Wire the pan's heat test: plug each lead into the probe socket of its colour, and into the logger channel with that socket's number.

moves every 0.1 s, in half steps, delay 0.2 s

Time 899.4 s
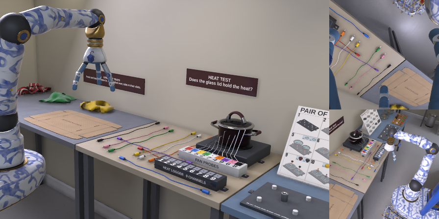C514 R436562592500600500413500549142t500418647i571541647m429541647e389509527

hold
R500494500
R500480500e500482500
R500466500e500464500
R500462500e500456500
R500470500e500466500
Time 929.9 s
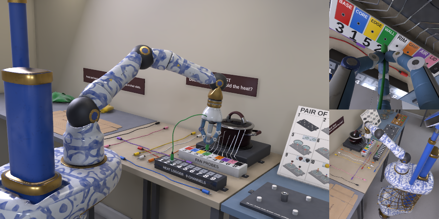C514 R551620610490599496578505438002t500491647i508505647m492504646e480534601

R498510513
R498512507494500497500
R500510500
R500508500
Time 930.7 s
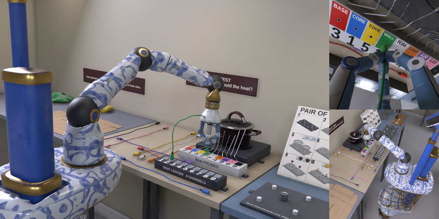C514 R551623611494599491578499437002t500491647i508505647m492504646e479537604

R500502500501500499500m504501501
R499504501510500493500t500503499i499498498m505500499
R496508501516500491500i497497497m505498498
R496516501514500492500i495496496m505497496
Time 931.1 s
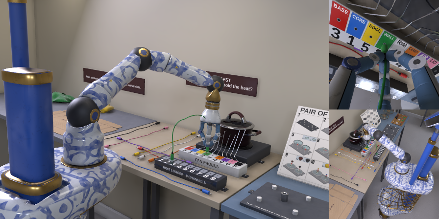C514 R551623612494599492578499437004t500492647i510506647m493505648e479537604

R497524503509500495500
R499528501t500499500i497499500m499498499
R499530501i495499501m498497500
R501524501t500500499i493498501m497496500
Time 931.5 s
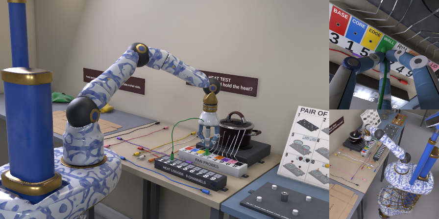C514 R551626612500600501578501437003t500492647i511505646m494505646e476532602

R501510501i492498501m497496501
R500504503t500502499i492499500m498497501
R499496501t500505499i493499499m501498501
R497496500
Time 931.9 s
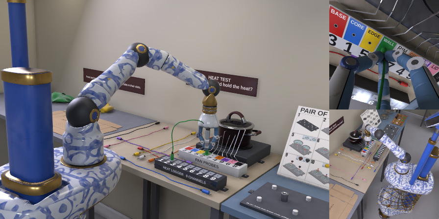C514 R551627612500600502578501437003t500490647i508504648m491503646e477533602

Rt500502500i504501498m506501498
Rt500503499i512503500m509501496
Rt500503498i512502500m512501493
Rt500504497i508501498m512499492
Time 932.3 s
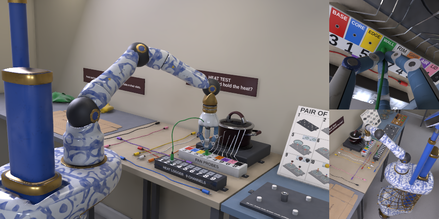C514 R551626612500600501578501437004t500491647i508506648m490505648e476532602

Rt500497499i495499498m498500499
Rt500492500i495500498m492500501
R501496501t500492500m491500501
R500490500t500495501m494501501
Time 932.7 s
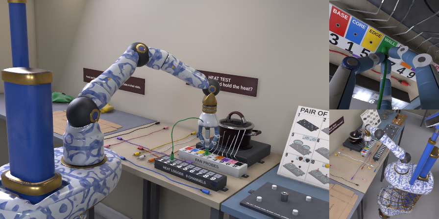C514 R550626612500600501578501437007t500491646i515507647m493507646e476532602

R500480500t500499500m499501500
R499462501t500501500e489490500
R496442504
R490422507t500501500
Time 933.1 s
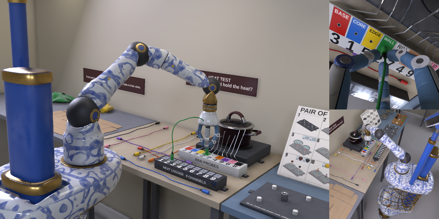C514 R551623612500600501578501437014t500485647i512507646m487507647e475531602

R483406511
R474400516
R463402522
R447422534499502501500
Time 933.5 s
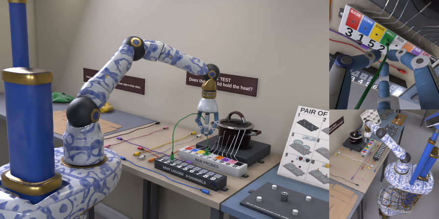C514 R548606614500600501578501437013t500486646i512507646m487507646e469523599

R429448545
R414474554497500500500e429478507
R402492560e422482508
R398500564e424484504
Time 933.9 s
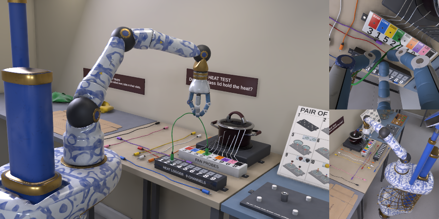C514 R537592620500600501577500437013t500486646i512507646m487507646e460517597

R398502564e429486501
R399508562
R401520561
R405536560499502499500
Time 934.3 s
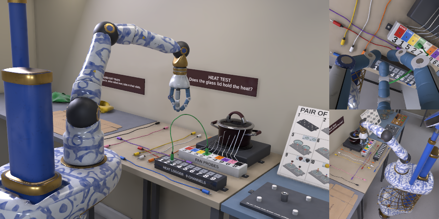C514 R513591635501600500578499437013t500486646i512507646m487507646e440513598

R408548557
R411556557
R411560557e453526523
R409562556500500500500e451532524
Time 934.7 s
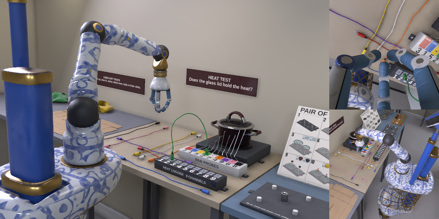C514 R495598646502600499577498436013t500486646i512507646m487507646e431514600

R409562556e454534524
R412560556500500500500
R414560554
R418560553
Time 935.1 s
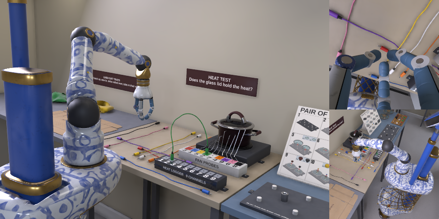C514 R474613659502600498577497436013t500486646i512507646m487507646e419522606

R424560547500500500500
R442558535
R461552523
R483538511
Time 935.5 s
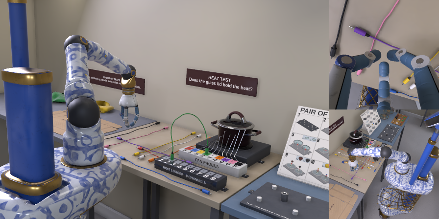C514 R456626670502600497577496436013t500486646i512507646m487507646e412531611

R494524503501500499500
hold
R500502500500500500500
hold
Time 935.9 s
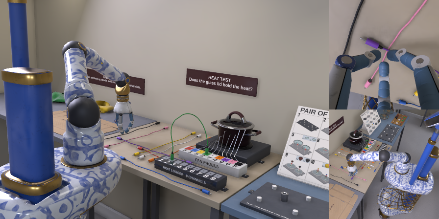C514 R453633672503600498577496436013t500486646i512507646m487507646e411534613

hold
Rt500488500i505503500m496502500
Rt500479500
Rt500479500i504502500
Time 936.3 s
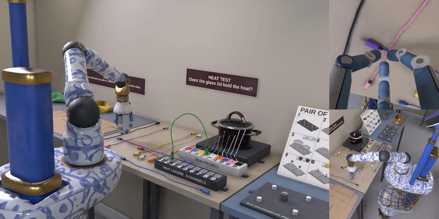C514 R453633672503600498577496436013t500486646i512507646m487507646e411534613

Rt500477500
hold
hold
hold
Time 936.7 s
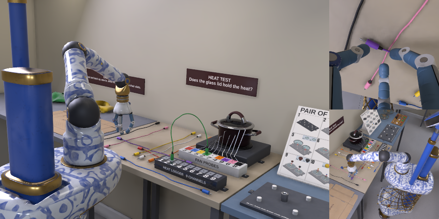C514 R453633672503600498577496436036t500459647i516509646m484509646e411534613

hold
hold
R499512499
R497526497500498500500
R497534497e493518510
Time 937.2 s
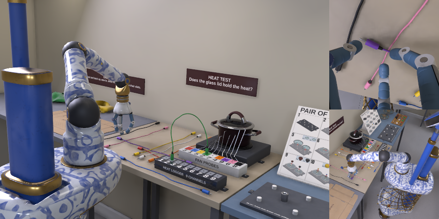C514 R453633672503600498577496436040t500453647i516509646m484509646e411534613

R497536497
R499528499
R501516499
R500506500
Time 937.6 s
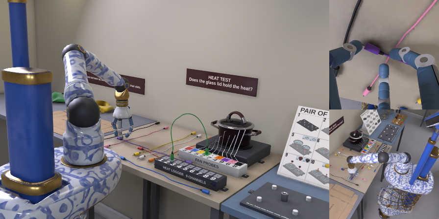C514 R452640671503600498577496437041t500453647i516509646m484509646e410538615

hold
hold
hold
Ri491495500m510495500
hold
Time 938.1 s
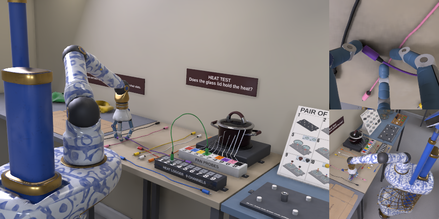C514 R452642671502600498577497437041t500453646i516509646m484509646e411538615

Rt500501501
hold
Ri498499500
hold
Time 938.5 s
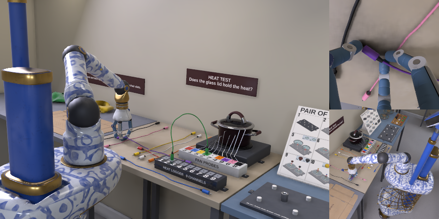C514 R452642671502600498577497437027t500454647i508505647m493504647e411538615

hold
Rt500500499
hold
Rt500499498
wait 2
R503498497514500517500t500501501
R504496493529500536500t500502502
R509492492541500549500
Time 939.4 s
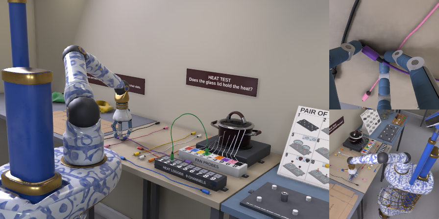C514 R452642671498600501577502437027t500453645i508504647m493504647e413536615

R507490493545500556500t500500501e626452482
R507490493549500561500t500499500e632480491
R509492495551500559500e629508499
R507494496547500555500e614528505
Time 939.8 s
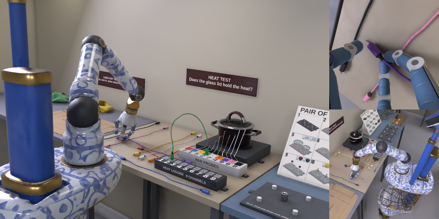C514 R452640671466590527570543443026t500454647i508504647m493504647e431527612

R506496497538500546500
R504496499523500528500
hold
R500498500503500503500
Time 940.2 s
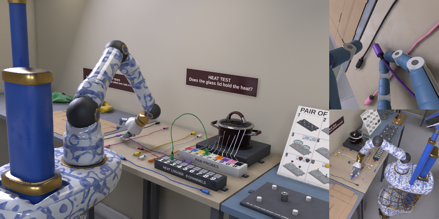C514 R453638671438560550547580462027t500453647i508504647m493504647e456533613

hold
R501500499
hold
Rt500515500
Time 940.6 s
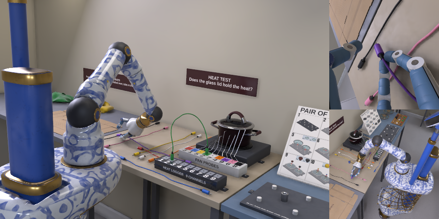C514 R453638671437559551546581463027t500453647i508504647m493504647e456533613

Rt500517504
Rt500518503
Rt500519501
Rt500522497
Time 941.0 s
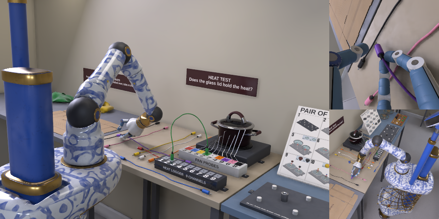C514 R453638671437559551546581463018t500466649i508504647m493504647e456533613

hold
hold
Rt500505498i499499499m500499500
Rt500506497i498498499m500498500
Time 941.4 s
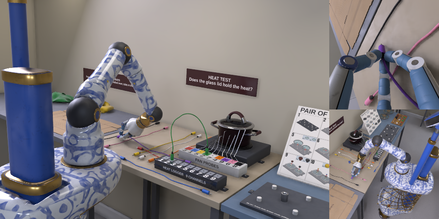C514 R453638671437559551546581463004t500488648i508505647m493505647e456533613

Rt500508496i497497498m501497499
Rt500509496i497496499m501496499
Rt500509496i496495498m502495498
Ri496493498m503495498
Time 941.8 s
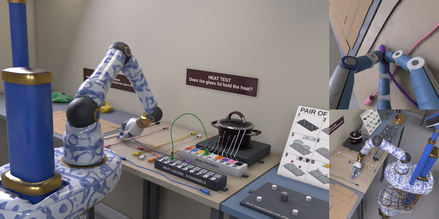C514 R453638671437559551546581463003t500490647i507505647m492505647e456533613

hold
R500498500499500499500
R500490500496500496500
R501480501492500488500
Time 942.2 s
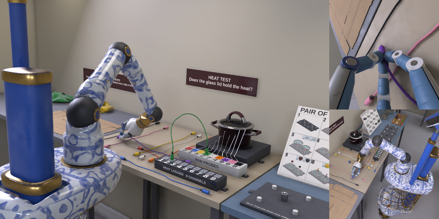C514 R453638671437559551546581463002t500490647i507505648m492504647e456533613

R501464501485500478500
R501448501480498470500
R501432501478492460500
R501420501483486453500
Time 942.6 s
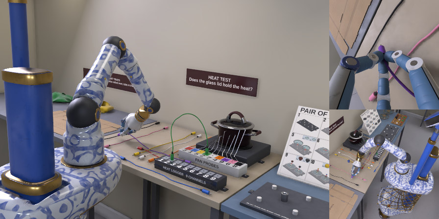C514 R454631671446572544557569456002t500490647i507505648m492504647e448524608

R503412500489480450500e422444447
R501408499491476450500e426454448
R500408500489472450500
R500406500489470450500
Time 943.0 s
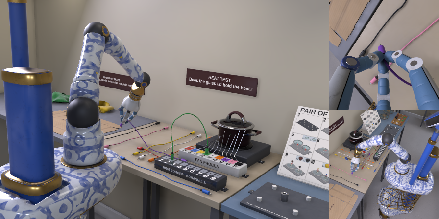C514 R455614670470590531582541460003t500490647i507505648m492504647e432512597

R501408499487468452500
R500408497484468454500
R502410496481468457500
R504412496485466461500
